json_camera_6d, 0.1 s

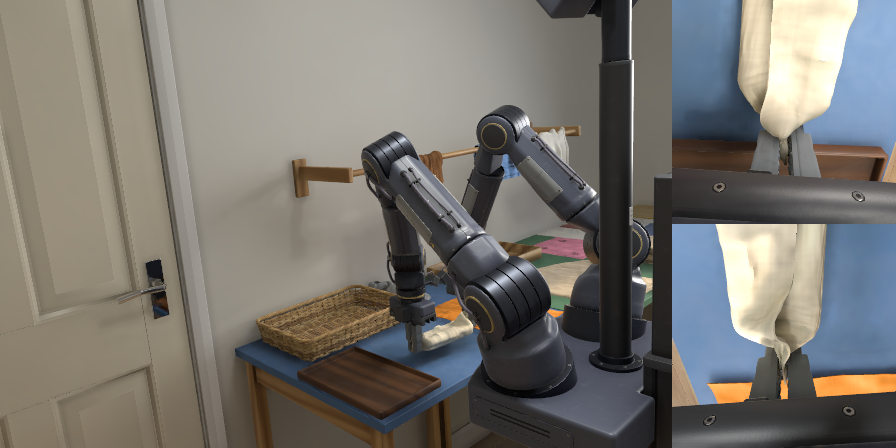R 350 256 1508, 9 98 20, -61 -10 79, 5. L 190 296 1392, 10 98 20, 61 10 -79, 6. Base. Camera 631, -9 -98 -20
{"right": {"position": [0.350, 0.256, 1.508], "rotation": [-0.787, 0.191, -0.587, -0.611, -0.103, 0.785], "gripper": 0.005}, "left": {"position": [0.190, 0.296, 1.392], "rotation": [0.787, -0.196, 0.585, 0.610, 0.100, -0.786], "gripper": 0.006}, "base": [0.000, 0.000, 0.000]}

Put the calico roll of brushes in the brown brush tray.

{"right": {"position": [0.340, 0.248, 1.491], "rotation": [-0.859, 0.180, -0.479, -0.503, -0.127, 0.855], "gripper": 0.005}, "left": {"position": [0.165, 0.284, 1.397], "rotation": [0.860, -0.179, 0.478, 0.503, 0.131, -0.854], "gripper": 0.005}, "base": [0.000, 0.000, 0.000]}
